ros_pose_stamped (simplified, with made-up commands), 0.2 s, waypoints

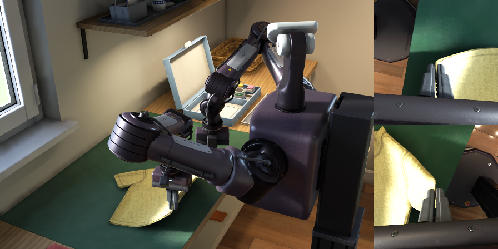R 339 -137 117, 0 0 -100, -91 -41 0, 2. L 356 115 98, 0 0 -100, 98 18 0, 2. Base. Camera -205 1085 954, 41 -79 -46, -89 -45 -2
right_pose: {position: {x: 0.3391, y: -0.1369, z: 0.1174}, orientation: {x: -0.840, y: 0.543, z: 0.001, w: 0.000}}
right_gripper: {position: 0.0022}
left_pose: {position: {x: 0.3559, y: 0.1155, z: 0.0975}, orientation: {x: -0.640, y: -0.768, z: 0.002, w: 0.000}}
left_gripper: {position: 0.0025}
base: {forward: 0.0000, left: 0.0000, turn_left: 0.000}

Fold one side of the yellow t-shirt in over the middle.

right_pose: {position: {x: 0.3351, y: -0.1409, z: 0.1459}, orientation: {x: -0.835, y: 0.551, z: 0.002, w: 0.000}}
right_gripper: {position: 0.0000}
left_pose: {position: {x: 0.3456, y: 0.1113, z: 0.1220}, orientation: {x: -0.643, y: -0.766, z: 0.002, w: 0.001}}
left_gripper: {position: 0.0000}
base: {forward: 0.0000, left: -0.0001, turn_left: 0.000}
